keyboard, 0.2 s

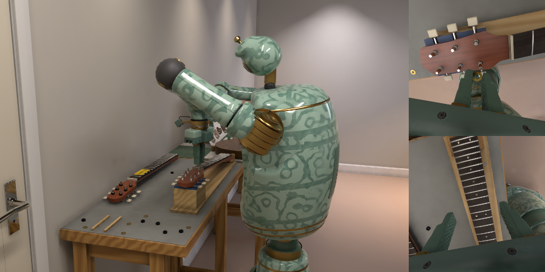R 76 444 1963, 0 100 0, 96 0 -27, 70. L -16 440 1549, 0 100 0, 64 0 77, 15. Base. Camera 606, 0 22 98, 100 -1 0

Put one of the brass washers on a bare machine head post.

L> d1 w6 q1 x14
